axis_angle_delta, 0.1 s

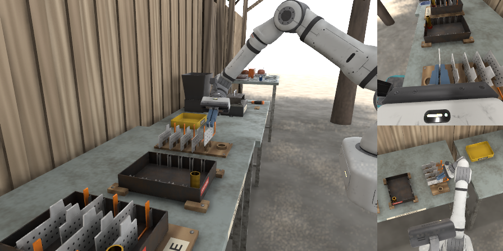R 620 -8 107, -9 81 -59, 99 10 -1, 3. Base. Camera 291 877 372, 41 -87 -28, -90 -43 0

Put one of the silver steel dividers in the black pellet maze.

position: -0.6 2.3 4.3; gripper: 0.0
